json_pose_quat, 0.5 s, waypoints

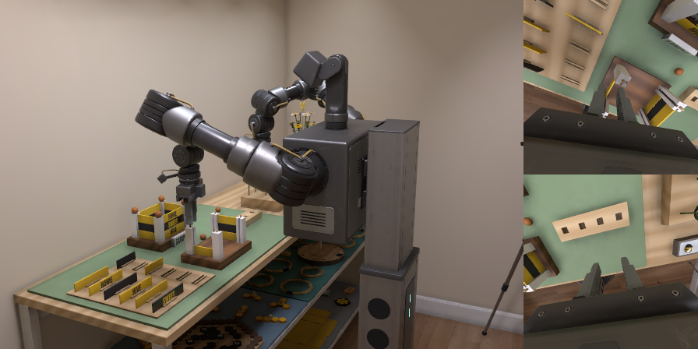R 454 -335 191, 0 0 -100, -1 -100 0, 37. L 486 90 160, 1 0 -100, 22 -98 0, 21. Base. Camera -464 1445 727, 44 -86 -25, -89 -45 -2
{"right": {"position": [0.454, -0.335, 0.191], "rotation": [0.001, 1.000, -0.003, 0.001], "gripper": 0.037}, "left": {"position": [0.486, 0.090, 0.160], "rotation": [0.001, 0.994, 0.112, 0.003], "gripper": 0.021}, "base": [0.000, 0.000, 0.000]}

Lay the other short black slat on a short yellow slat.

{"right": {"position": [0.455, -0.335, 0.190]}, "left": {"position": [0.611, 0.158, 0.130], "rotation": [0.000, 0.845, 0.535, -0.001]}, "base": [0.000, 0.000, 0.001]}
